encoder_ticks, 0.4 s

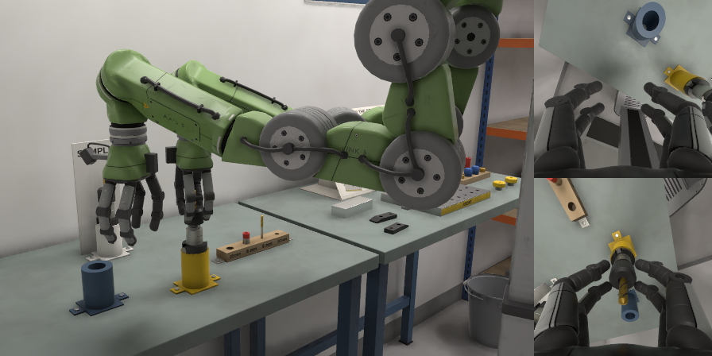R joints -29 15 56 43 62 -150 -49, 528 51 1023, 0 0 -100, -76 65 0, 34, tips 18 -25 146, 18 25 146, -18 25 146, -18 -25 146. L joints 6 -11 95 28 122 145 -143, 516 242 1046, 0 0 -100, 18 -98 0, 57, tips 18 37 147, 18 -37 146, -18 -36 146, -18 36 146. Torso joints 782. Base. Camera -98 909 1362, 46 -85 -25, -88 -47 1
1717,2219,2685,2537,2753,339,1496,34,18,-25,146,18,25,146,-18,25,146,-18,-25,146,2112,1918,3130,2366,3437,3698,419,57,18,37,147,18,-37,146,-18,-36,146,-18,36,146,782,0,0,2048

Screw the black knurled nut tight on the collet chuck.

1718,2251,2595,2625,2827,255,1003,34,19,-26,146,18,25,146,-18,25,146,-18,-25,147,2112,1918,3130,2366,3437,3698,419,58,18,37,147,18,-37,147,-18,-37,146,-18,36,146,782,0,0,2048
